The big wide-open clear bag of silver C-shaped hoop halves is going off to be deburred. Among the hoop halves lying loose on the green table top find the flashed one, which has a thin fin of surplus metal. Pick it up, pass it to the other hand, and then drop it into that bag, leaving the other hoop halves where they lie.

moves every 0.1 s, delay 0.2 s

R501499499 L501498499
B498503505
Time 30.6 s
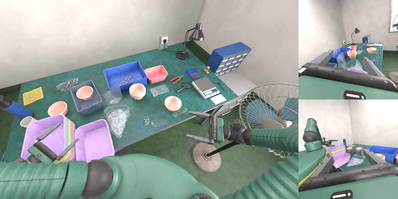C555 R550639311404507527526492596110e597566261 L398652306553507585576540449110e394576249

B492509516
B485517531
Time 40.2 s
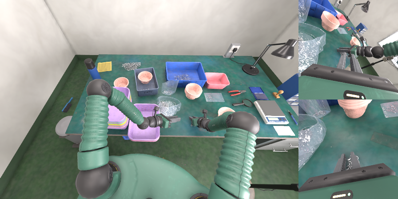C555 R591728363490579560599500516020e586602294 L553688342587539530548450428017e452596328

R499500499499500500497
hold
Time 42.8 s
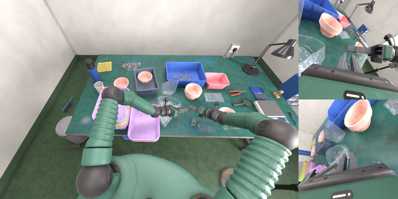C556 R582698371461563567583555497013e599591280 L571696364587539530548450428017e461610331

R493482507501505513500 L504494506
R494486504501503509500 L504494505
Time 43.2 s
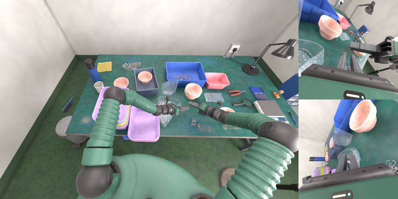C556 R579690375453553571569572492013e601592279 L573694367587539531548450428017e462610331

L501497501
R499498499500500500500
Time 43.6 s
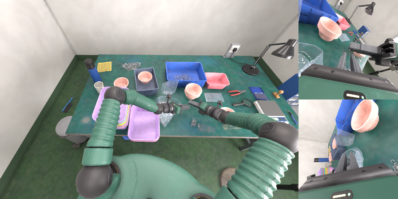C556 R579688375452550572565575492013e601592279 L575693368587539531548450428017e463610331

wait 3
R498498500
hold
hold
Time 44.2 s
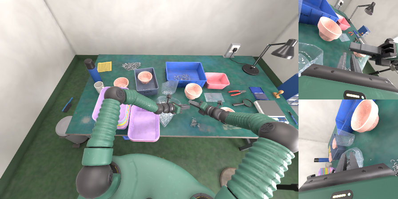C556 R579688375452550572565575492013e601592279 L575693369587539531548450428017e463611331

R499499499
hold
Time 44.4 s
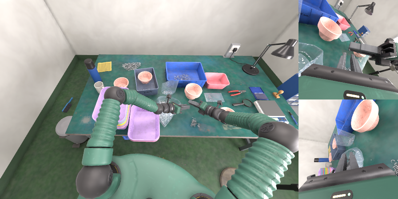C556 R578688375452550572565575492013e601592279 L575693369587539531548450428017e463611331

hold
L502497502
L504496506
L505495507
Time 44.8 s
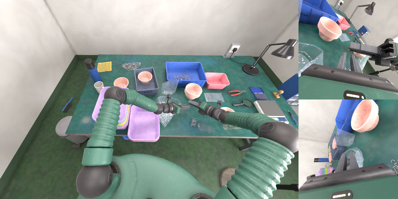C556 R579688375452550572565575492013e601592279 L575693369587539531548450428017e463611331

L504496507
L502496504
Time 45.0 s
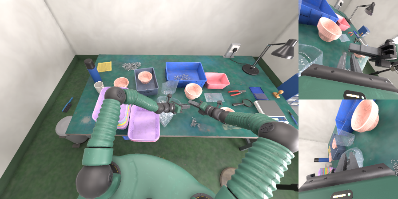C556 R579688375452550572565575492013e601592279 L576693369587539531548450428017e463611331

L500497501
hold
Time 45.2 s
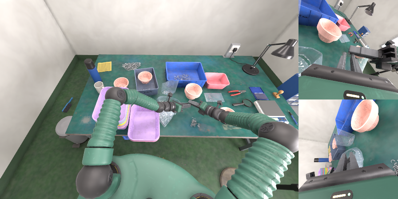C556 R578688375452550572565575492013e601592279 L577692371587539531548450428017e464612331

L499498499500500500497
hold
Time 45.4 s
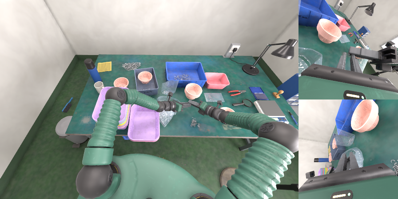C556 R578688375452550572565575492013e601592279 L577692372587539531548450428017e464612331

L499498499500500500497
hold
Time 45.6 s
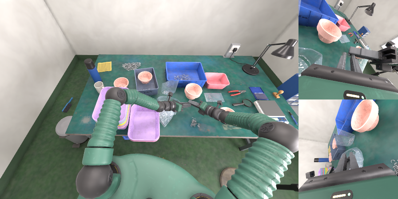C556 R579688375452550572565575492013e601592279 L577692372587539531548450428014e464612331

L499498499500500500497
hold
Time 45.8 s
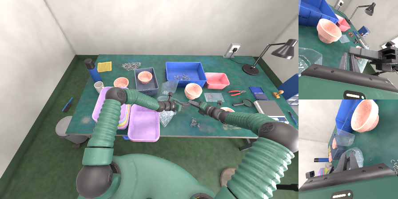C556 R578688375452550572565575492013e601592279 L577692372587540531548450428011e464612331

R499498499500500500496 L499498499500500499497
R499498499500500500509
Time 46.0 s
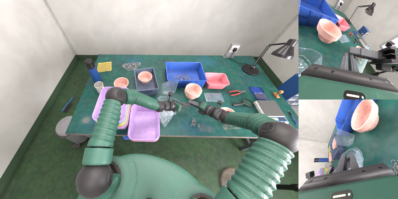C556 R579688375452550572565575492013e601592279 L577692372587540531548450428006e464612331

L499499499500500500500
hold
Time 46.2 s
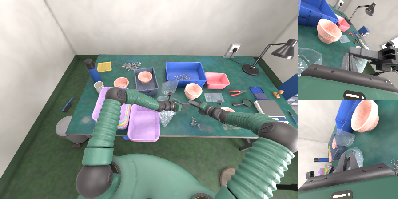C556 R579688375452550572565575492013e601592279 L577692372587539531548450428002e464612331

hold
hold
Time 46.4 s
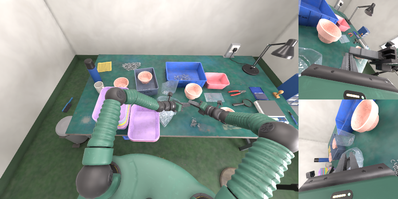C556 R579688375452550572565575492013e601592279 L577692372587539531548450428002e464612331

hold
R499498499500500500515
hold
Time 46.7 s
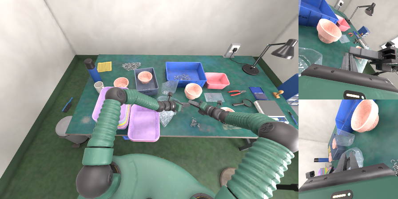C556 R579689375452550572565575492013e601592279 L577692372587539531548450428002e464612331

hold
hold
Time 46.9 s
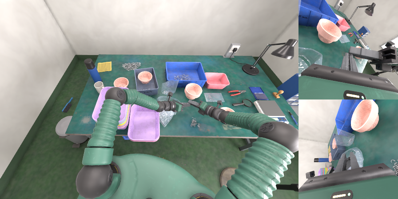C556 R579689375452550572565575491015e601592279 L577692372587539531548450428002e464612331

R501497502 L498499497
R505494507 L495500494
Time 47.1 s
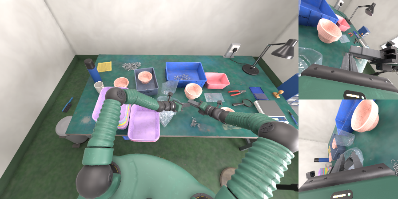C556 R579688375452550572565575491028e601592279 L577692372587539531548450428002e464612331

R511491509501500499509 L491502495
R518489508502499497500 L486502499
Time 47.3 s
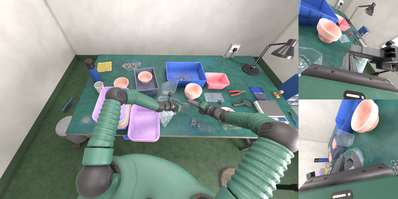C556 R579688376451550572565575492028e601592279 L577692371587539531548450428002e464612331

R523490503504496494522 L483503503501500503500
R524492498506494491500 L481503508502501510500
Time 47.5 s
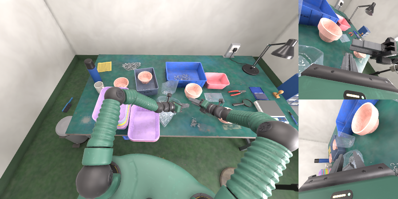C556 R582686378452550572566575492037e601593280 L575693371587539531548450428002e463612331

R525494493507493490528 L481503512502501515500
R525494491507493490500 L479501517502501517500
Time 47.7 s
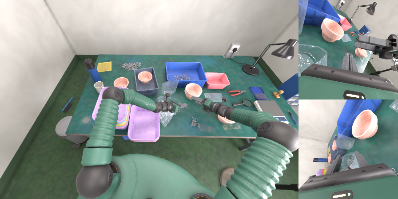C556 R587685379452550572570571497057e601593279 L571694372585542531550453427002e461611331

R523495492506494491518 L476501520503500518500
R518496493505495492500 L473501522503500518500
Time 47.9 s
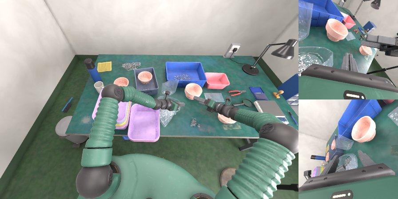C556 R593684378452550572575566504078e603593278 L567695375580551531554460426002e462606330

R510497496503497495500 L473501522503501518500
R504498498 L473501522503501518500
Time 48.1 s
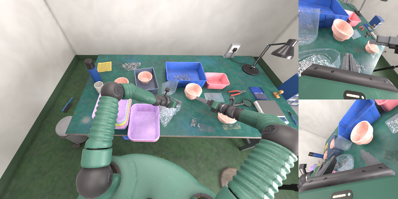C556 R597683376452550572579561510090e604594277 L562695380573560532559469425002e463601329

L475503519502500517500
L479504516502500517500
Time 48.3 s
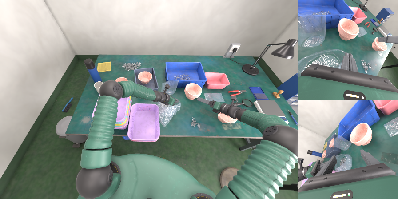C556 R599683376452550572580558513090e605594277 L556696384565569533562478424002e462599328

L483510514502500513500
L486519512502500507500
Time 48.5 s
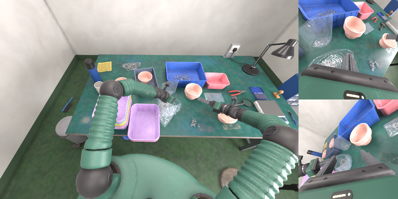C556 R600683375452550572580558513090e605594276 L552697388556576534564486424002e463598328

L489528508
L493532504
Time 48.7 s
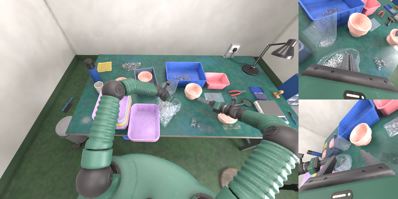C556 R600683376452550572580558513090e605594277 L549700391550580534564493424002e465598328

L497529500
L500522498
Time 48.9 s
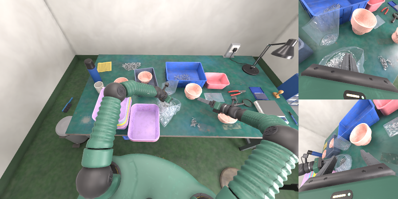C556 R600683376452550572580558513090e605594276 L547705393549580535564494424002e465602329

R499498498501499500500 L500513498
L500504499
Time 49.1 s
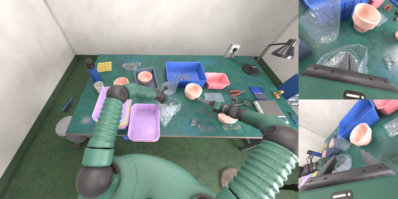C556 R600683375452551572580558512090e605594276 L547713393549580535564494424002e467607330

L498500499
hold
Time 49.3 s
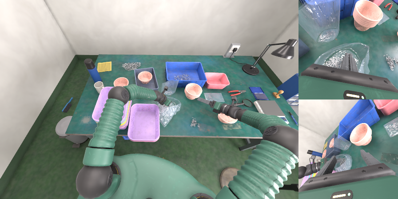C556 R600683375452550572580558513090e605594276 L547715393549580535564494424002e468610330

hold
L499498499500500500518
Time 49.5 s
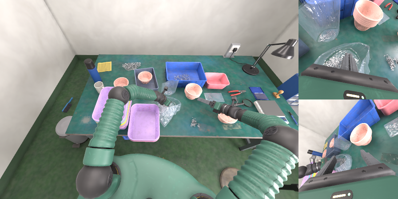C556 R600683375452550572580558514090e605594276 L547715393549580535564494424002e468610330

hold
hold
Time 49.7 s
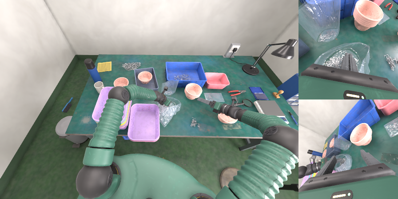C556 R600683375451550572580558514090e605594276 L547715393549580535564494424002e468610330

hold
hold
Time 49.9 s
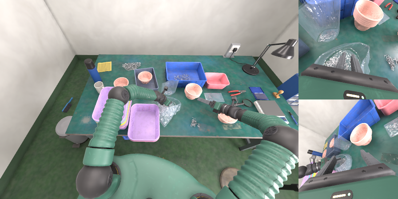C556 R600683375451550572580558514090e605594276 L547715393549580535564494424020e468610330

hold
L499497499500500500507
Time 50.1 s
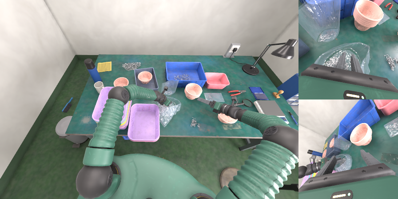C556 R600683375451550572580558514090e605594276 L547715393549580535564494424020e468610330

L499489499
L499479499500500500522
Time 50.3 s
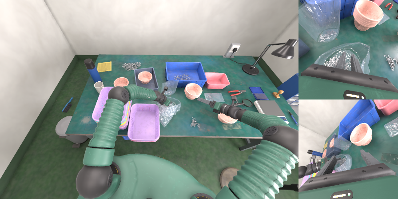C556 R600683375451550572580558514090e605594276 L547715393549580535564494424020e468610330

L497467497
L495457495500500500536e489472495
